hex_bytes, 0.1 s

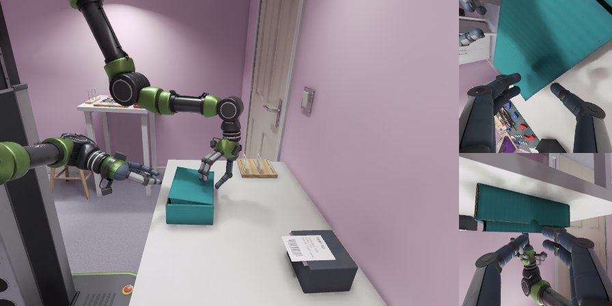R -202 385 669, 80 45 40, -50 10 86, 23, tips 0 -21 146, 12 19 147, -12 19 146. L -28 392 693, -41 77 -49, 65 62 44, 48, tips 0 33 145, 12 -31 148, -12 -32 146. Base. Camera 1304, 3 39 92, 100 -7 0

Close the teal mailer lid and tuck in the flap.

7E47207B38137AD93DD3A80080080080080080080080080080F7B480D7C37AF7289FD800800800800800800800800800800800800
